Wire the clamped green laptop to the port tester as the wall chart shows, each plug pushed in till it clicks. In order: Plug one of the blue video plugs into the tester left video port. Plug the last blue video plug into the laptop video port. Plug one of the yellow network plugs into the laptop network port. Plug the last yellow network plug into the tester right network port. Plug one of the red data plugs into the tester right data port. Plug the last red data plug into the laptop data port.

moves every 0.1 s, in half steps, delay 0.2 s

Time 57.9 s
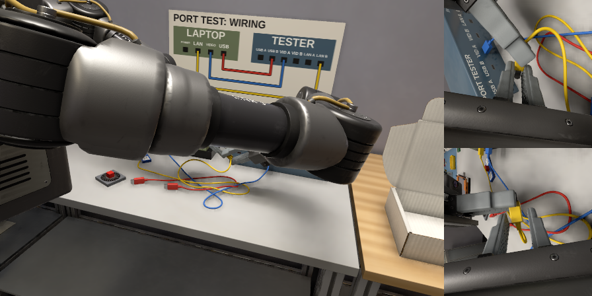C525 R511598447428556541568570522027e545545359 L511598453570570512433571478012e415519475

R500500500
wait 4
L500498500500500500514
hold
hold
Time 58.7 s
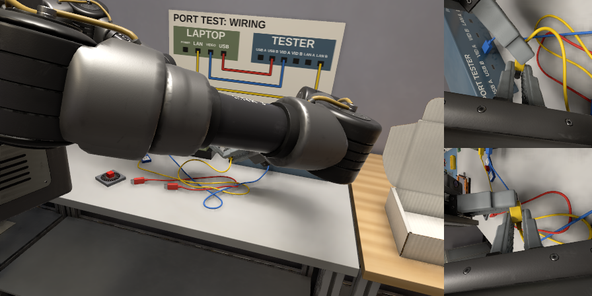C525 R511598447428556541567571522013e545545359 L511598453570570512433571478012e415519475

hold
R499500497 L492494502
R502500494 L478484507
R510500488499500497500 L466476509496496502500
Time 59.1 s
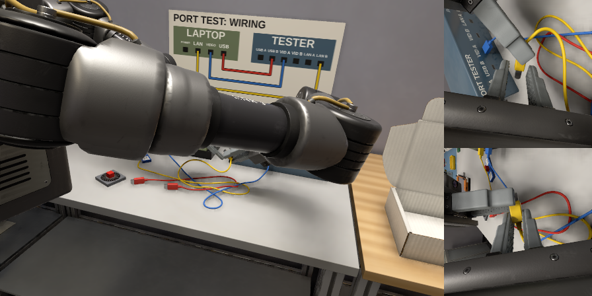C525 R511598447428556541568570522013e545545359 L511597453570571512433571478026e414518475

R523500484497504493500 L458478506490490505500
R540500483497508486500 L456486498483484508500
R556504487497512479500 L460496491478478512500
R568504491496516473500e516472475 L465502487474474514500
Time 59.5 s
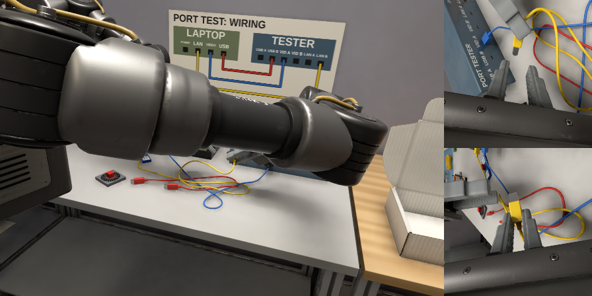C525 R516599445432560542572567519013e547544355 L503593454567573512432567469026e409515479

R575506494496518469500 L468508484476472515500
R584506495497520467500 L469508485476472515500
R584506495498520466500 L470510483476472515500e513492492
R586506496500522467500 L469510485479470515500
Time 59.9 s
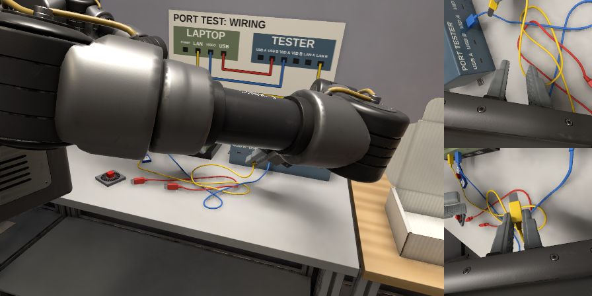C525 R531600443451573547585551508013e550539350 L496594451557581510434553446026e409514478

R583506497500522467500 L470510483480470516500
R584506495502524468500 L470510483480470516500
R583506497502522468500 L472510484480470516500
R583508497503522469500 L470510483483470515500
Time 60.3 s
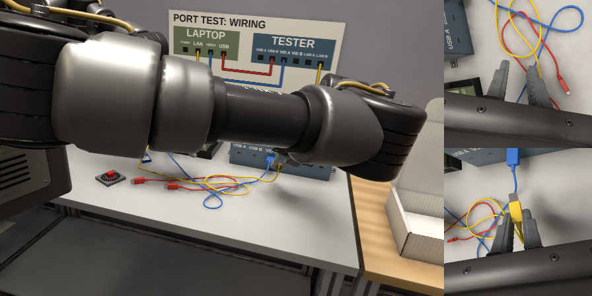C525 R546601442474581552594533496013e551537347 L490596448548588508442538428026e411513477

R584508499505522467500 L470510483483470515500
R580512502505522470500 L470510483483470515500
R573518505506520473500 L471510486485468516500
R559526512505516477500e497512505 L469512485486466517500
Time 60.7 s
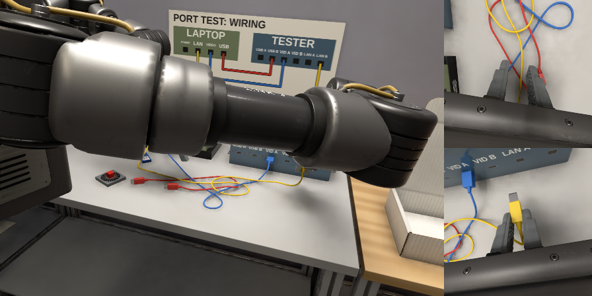C525 R566603442504582557597509479013e552537343 L484598445535593505459521411026e413514476

R537532519504508486500 L472512484486466517500
R518532524 L472512484488468518500
R507526519 L471512486489468517500e515502488
R501516513 L472512484490470515500
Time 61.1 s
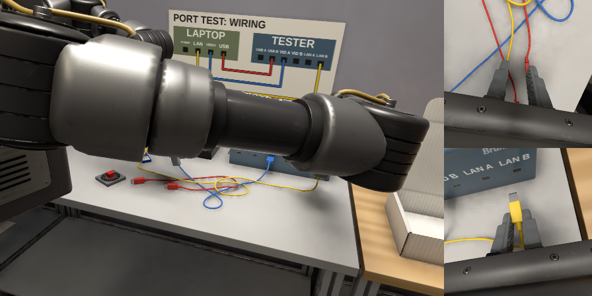C525 R574608445517580558596500472013e551539344 L479601442524597503477509403026e415515474

L475510486494474513500
L479510489495480511500e509492489
R500498500 L487506491496484509500e507480493
L492502495498488506500e507486493
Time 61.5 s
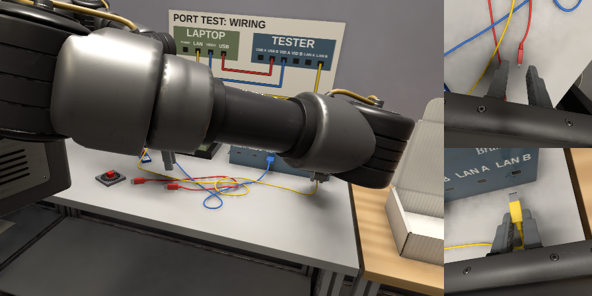C525 R575611447517579558596500472013e550541348 L473603439513599501498501400026e418515472

L497498498498494503500
hold
hold
hold
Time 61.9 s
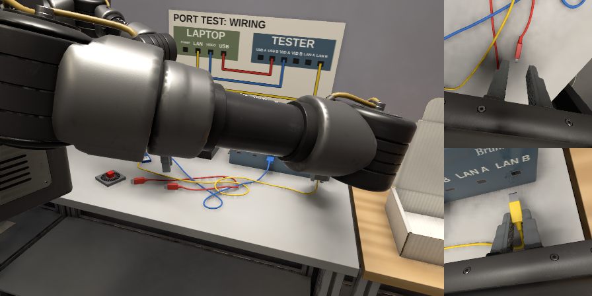C525 R575611447517579558596500473013e550541348 L472604438510600500503500400026e419514471

R505498503
R512498508
R516496515
R517496518500502500500
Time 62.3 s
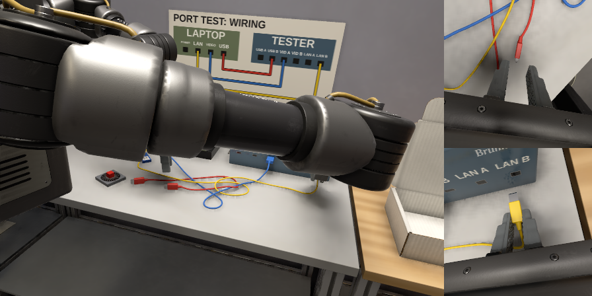C525 R576611448517579558596500473013e550541349 L472604438510600500503500400026e419514471

R512496518
R507498512
R503498509
R503500509
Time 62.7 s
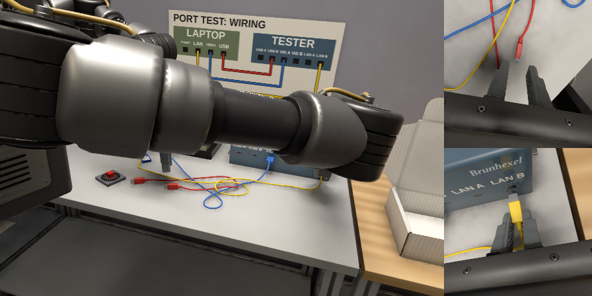C525 R579610451517579558596500472013e548541353 L472604438510600500503500400026e419514471

R502500511
R502500511
R502498511
R503500509
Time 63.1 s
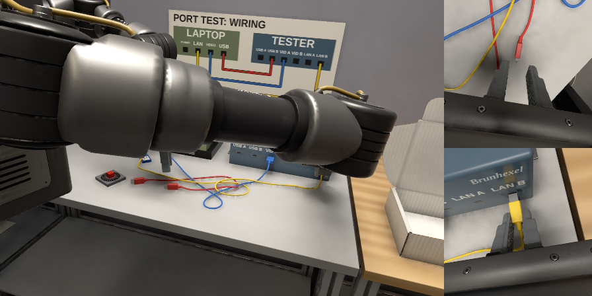C525 R580610453517579558596500472014e547541356 L472604438510600500503500400026e419514471

R502500508
R501500506501500498500
hold
R501500503
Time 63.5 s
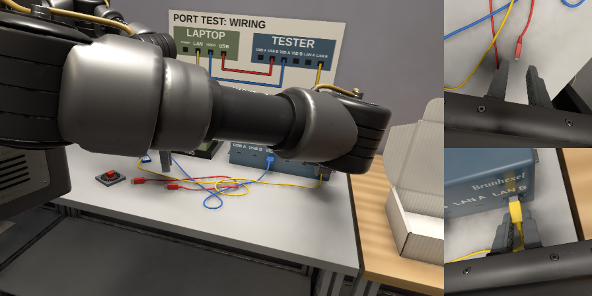C525 R580610454517579558596500472013e547541357 L472604438510600500503500400026e419514471

hold
R501500506
R503500509
R505500515
R506500516
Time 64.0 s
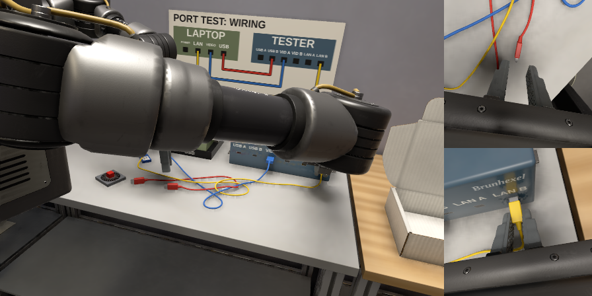C525 R580610454517579558596500472013e547541358 L472604438510600500503500400026e419514471

R505500518
R507500519
R506500516
hold
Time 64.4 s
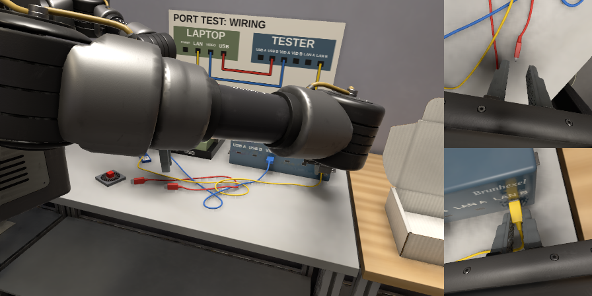C525 R580610456517580558596500472013e546540360 L472603438510600500503500400026e419514471

R505500510
R502500504 L502502504500500500500
R502500501
R499500497
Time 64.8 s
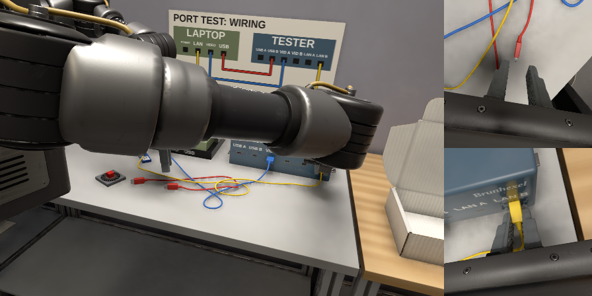C525 R580610456517580558596500472013e546541360 L472604438510600500503500400026e419514471

R499500497
R499500497
hold
hold
R500500496500500500514 L498512499500498500500
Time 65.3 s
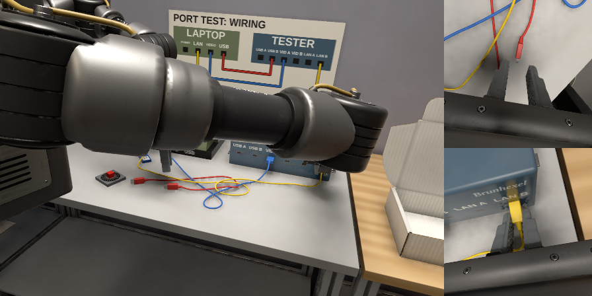C525 R580610456517579559596500472013e546541359 L472604438510600500503500400026e419514471

R500500496500500500510 L497526498
L495544497500496500500
R497498501 L494556498501494498500
R497492498 L494554501
R494484491 L497544501
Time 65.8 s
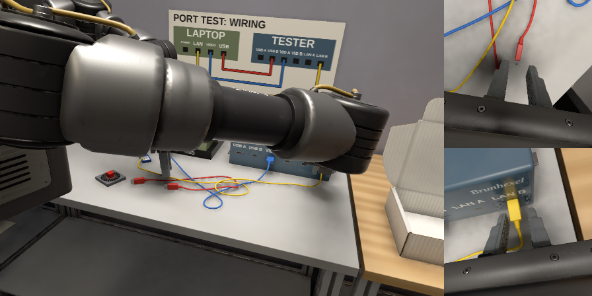C525 R580610455518579559596500472023e547541358 L471610438510600501505500400026e419520471

R494472480 L498528499
R491464473 L499516497
R494464472
R494472480
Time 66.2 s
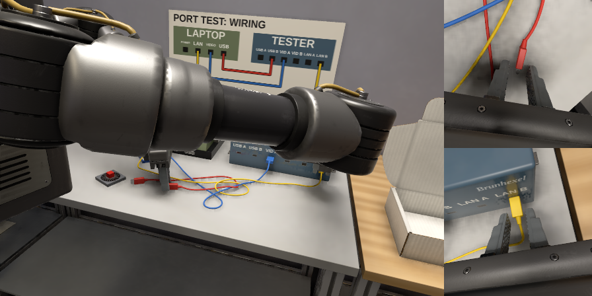C525 R579606452518579559596500472023e549539353 L471618438510599501507500400026e419525471

R496482488
hold
hold
L500500500500500500474
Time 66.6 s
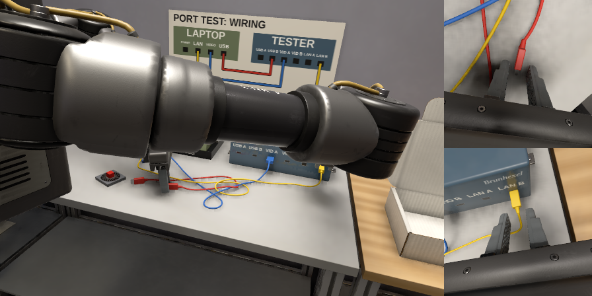C525 R578601448518579559596500472023e551537349 L471619438510599501507500400026e419526471

hold
hold
hold
hold
hold
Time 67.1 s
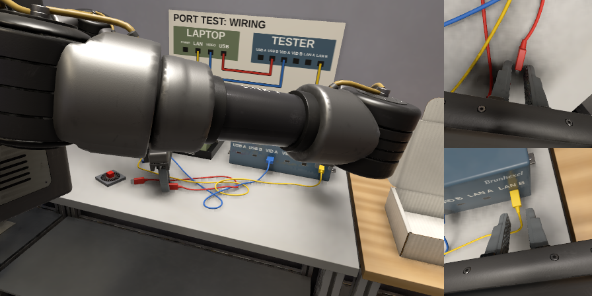C525 R578601449518579559596500472023e551537349 L471619438510599501507500400008e419526471

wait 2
R484498502495496504506 L500488500
R466496504491490506500e498480518 L500476500
R446492506488486511500 L499456502e501460503
R432492506486482515500 L498444503500502500500
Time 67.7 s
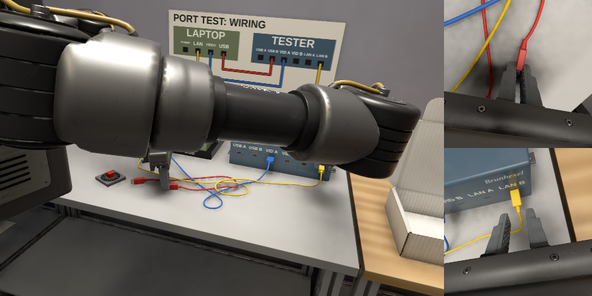C525 R576601449515581557596501474029e550535351 L471617438511599501507500400008e419524471

R416490508484478518500 L503438509506512494500
R406490508483474520500 L506446516509522489500
R403488511483472522500 L506460523514526485500
R401488510482470524500 L507474526515528484500
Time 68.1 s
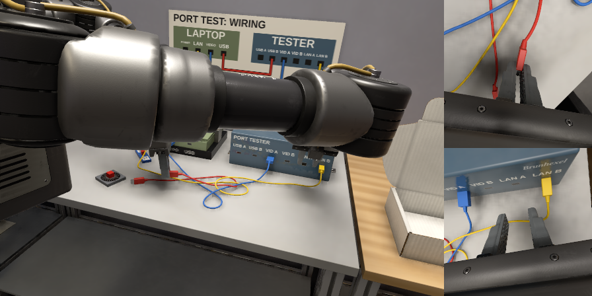C525 R562600450499587550599509487029e549531358 L471606439513599503501503400008e418514472

R401488510484470525500 L508486524515530484500
R403488511486472525500 L508492524517530485500
R403490511488472526500 L508494524519528486500
R401488510490472527500e469484559 L508494524520528487500
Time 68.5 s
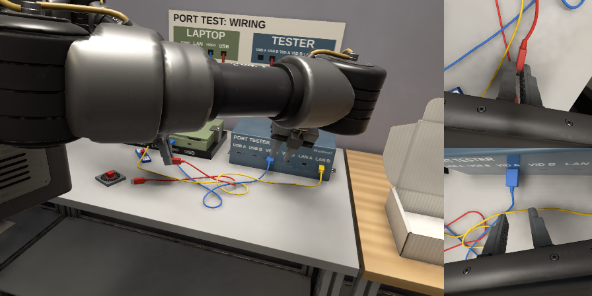C525 R544598452478589539597523503029e545529366 L473602443524597509484513402008e414511474

R404486509491472528500e467478555 L508494524520528487500
R404486509493472529500e466478556 L506496523520528487500
R404486509495474530500e462488552 L506496523520526487500
R404488509495474530500e459488552 L508496524522526488500
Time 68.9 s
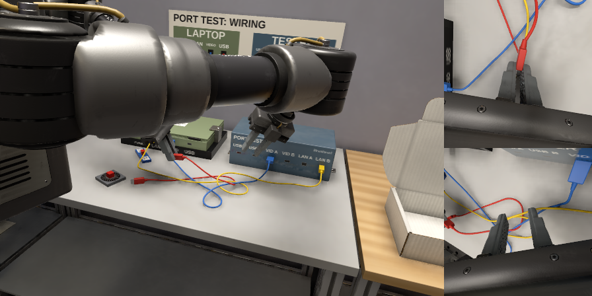C525 R522595454452585524588543521029e537525380 L475600449537591517465530412008e410511477

R409490508496476528500e458494549 L508494524524526489500
R416490508497478527500 L507494526525526490500
R427490505499482523500 L508494524526526489500
R440492504501486520500 L507496522525524490500e485502509
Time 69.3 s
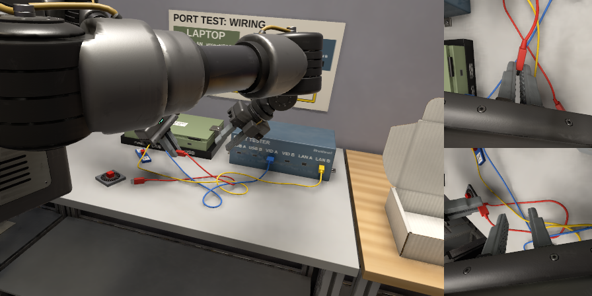C525 R503593456433573511572561534029e528524390 L476599454547585523452547426008e407511480

R456494502502490516500 L506496523525522490500e485500509
R468496501500492512500 L509494520524520492500e485506509
R483498501 L506496516520518494500e482508510
L505496515516514494500
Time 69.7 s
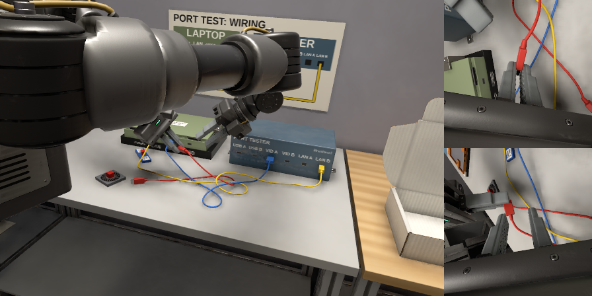C525 R491591457423564505560569540029e523525395 L478599459557576529445563445008e404512482

L504496512513510494500
L503498507509506497500
L501500503506504499500
L500500500
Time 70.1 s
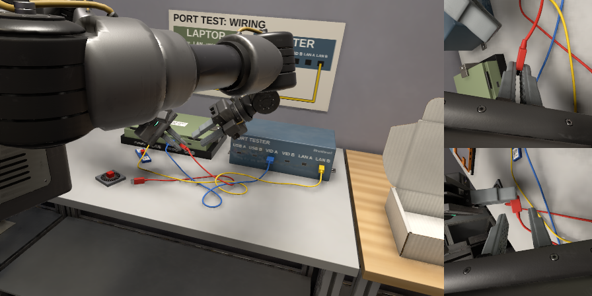C525 R490591457422563503558570541029e522525395 L479598462563571532443570458008e402513483

hold
hold
R491506499
R483514496
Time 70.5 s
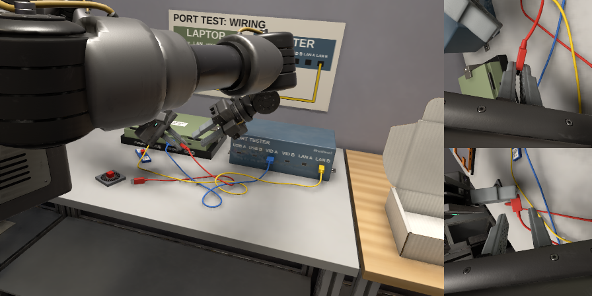C525 R490591457422563503558570541029e522525395 L479598462564570532442571459008e402513483

R473522494
R467526495
R466526497
R474520500
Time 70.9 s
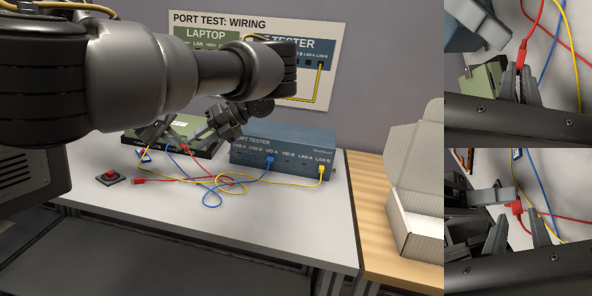C525 R485595456422563503558570541029e524530394 L479598462564570532442571459008e402513483

R483514501
R487508501
hold
hold
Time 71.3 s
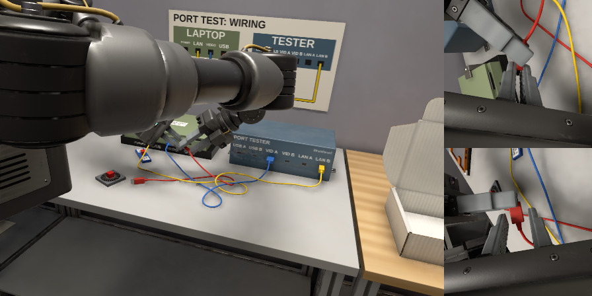C525 R480598456422563503558570541029e523533394 L479598462564570532442571459008e402513483

hold
R500500500500500500470
hold
hold
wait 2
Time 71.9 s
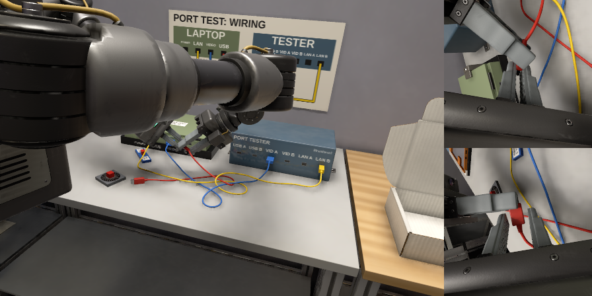C525 R480598456422563503558570541017e523533394 L479598462564570532442571459008e402513483

R501500498
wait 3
L499500502500500500518
hold
hold
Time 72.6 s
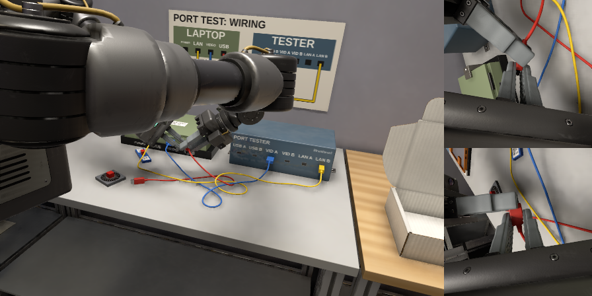C525 R480598456422563503558570541015e523533393 L479598462563570532442571459008e402513483

hold
L497498498
R502500497 L487488499
R504500493 L472478499502502501500
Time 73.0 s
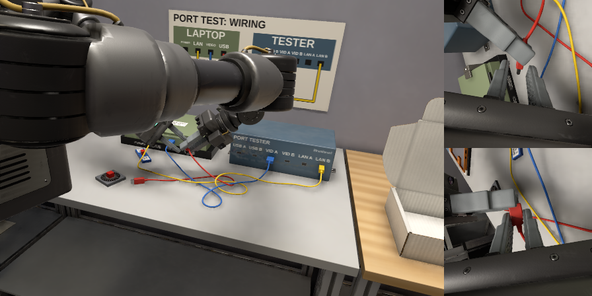C525 R480598456422563503558570541015e523533393 L479598462563570532442571459026e401513483

R514500490499504497500 L463474498506506506500
R522500488498506492500 L461480494508514513500
R533502490498510484500 L467488488511520519500
R538502493497514479500 L474498485514524523500
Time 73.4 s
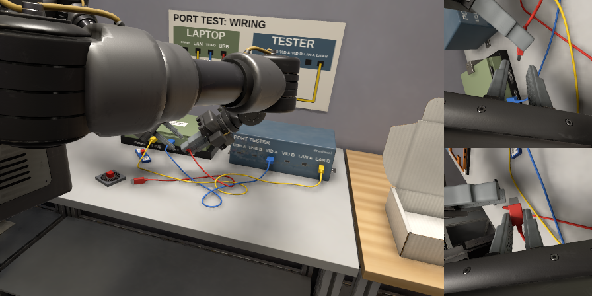C525 R482599455423564504560569540015e526533391 L473594462563571532439570463026e398508484

R542504498497518475500 L478504486514528523500e509470489
R545506501499520473500 L481506485514528523500e513474487
R546506503500522471500 L483506486514528523500
R548504503501524469500 L484506485514530523500
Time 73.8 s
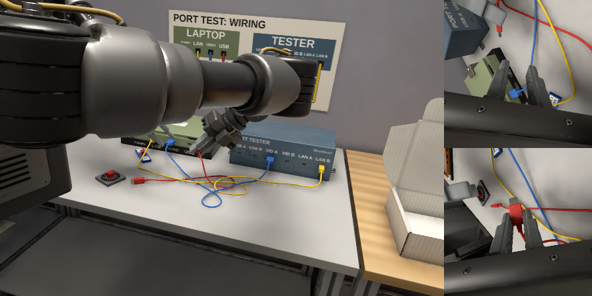C525 R490600454435575511574560531015e532532385 L468594459557578528424562481026e400502482

R547502502502526471500 L484506485512530522500
R546504503503526473500 L484508485510530521500
R546504503505526474500 L484508485510530521500
R546506503505524474500 L484508485510532521500
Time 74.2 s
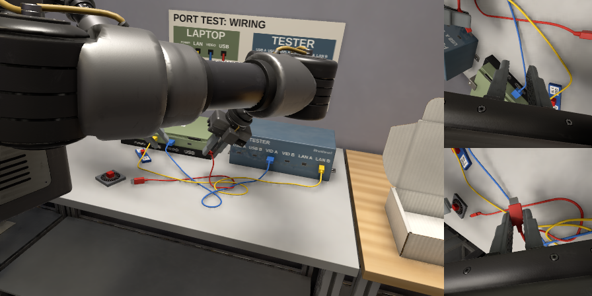C525 R500600455454586521589543517015e537531379 L464595456549584524413550504026e402499481

R546506503506526473500 L484508485510532521500
R546504503507526474500 L484508485509532520500
R546504503509526475500 L484506485509532520500e508482491
R546506503511526476500 L484506485507532519500
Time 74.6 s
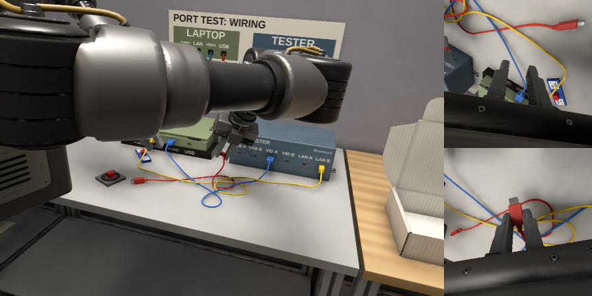C525 R508602455473592529596527504015e539530376 L461597453543588521410537524026e403498479

R547508504512526477500 L484506485506532520500
R546508506511524479500 L484508485504534519500
R542512508510522480500 L484508485505534518500
R539516513512520482500 L484508485504534517500
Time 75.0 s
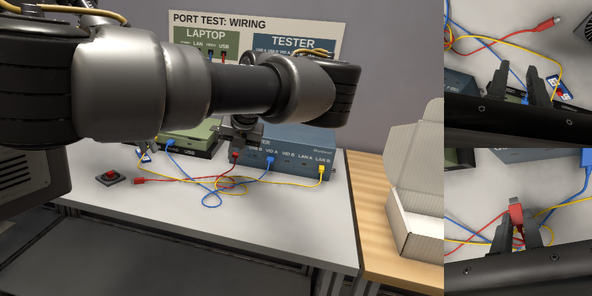C525 R519603456498591540598509484015e542531372 L458598450533593516415521549026e405495477

R529524521509514487500 L484508485504534517500
R520528525504508493500 L485508486504534517500
R510526521 L483508486501534517500
R506518516 L483508486499534516500e506494494
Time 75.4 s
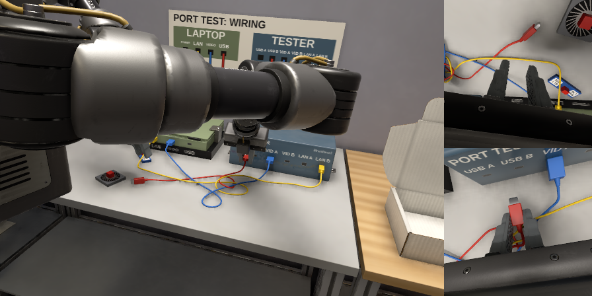C525 R526607460513588545596500473015e540535373 L454600446525596512428510569026e407495476

R502508508 L484510485500536514500
L484510485500534514500
L485510486499530513500
R500500500 L488508490498526511500
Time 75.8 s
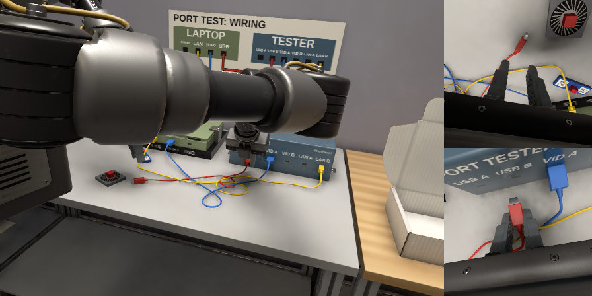C525 R527610462513588546596500472015e539536374 L451602444516598507447503585026e409495475

L491506492499520509500
L493504493498514506500
L496502495501508503500
L498500499
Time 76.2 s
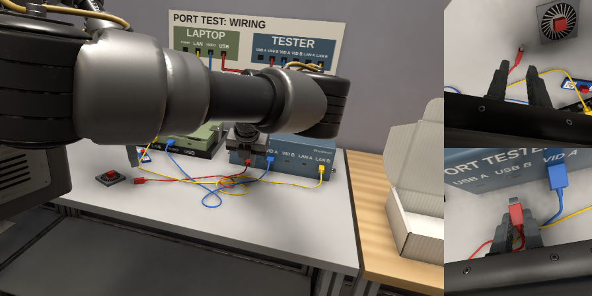C525 R527610463513588546596500472015e539536375 L449603442510599504462500593026e410495474

hold
hold
hold
R505500503
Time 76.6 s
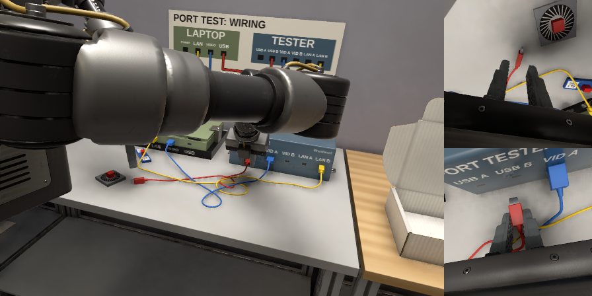C525 R527610462513588546596500472015e539536375 L448604441509599504465500593026e410495474

R512500508
R516500515
R517500518503500499500e494490513
R512500518e495490511
R508498513e495500508
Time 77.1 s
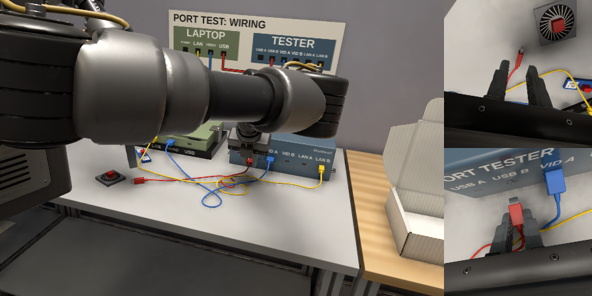C525 R530611465513588546596500472015e538535376 L448604441509599504464500593026e410495474

R503498509e493502510
R502500508e495498508
R501500510e493500510
R503500509
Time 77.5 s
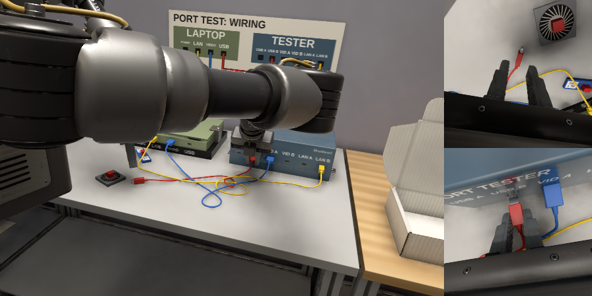C525 R531611467513588546596500472015e537535377 L448604441509599504464500593026e410495474

R503500509
R504500512
hold
hold
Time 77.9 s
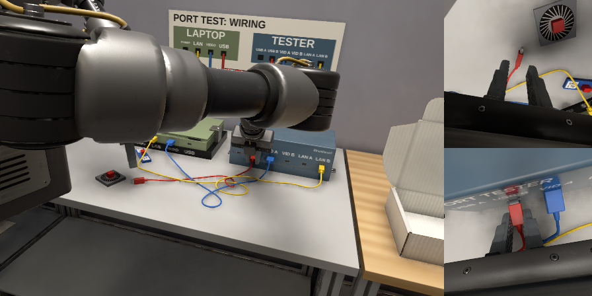C525 R532610469513588546596500472015e536535379 L448603441509599504464500593026e410495474

hold
R502500508
R503500509
R504500512
R505500515
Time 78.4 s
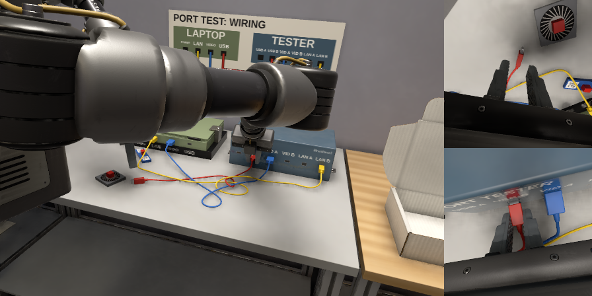C525 R532610469513588546596500472015e536535379 L448603441509599504464500593026e410495474

R505500518
R505500518
hold
hold
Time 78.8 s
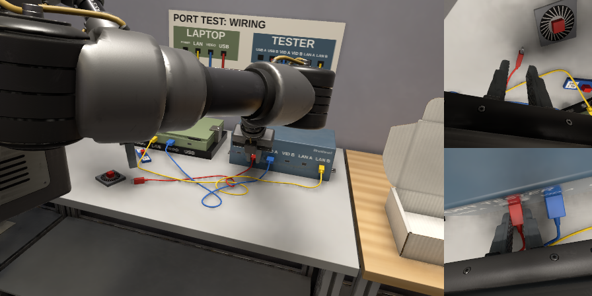C525 R532610470513588546596500472015e535535380 L448603441509599504464500593026e410495474

R502500508
R501500503
R500500500
R499500497
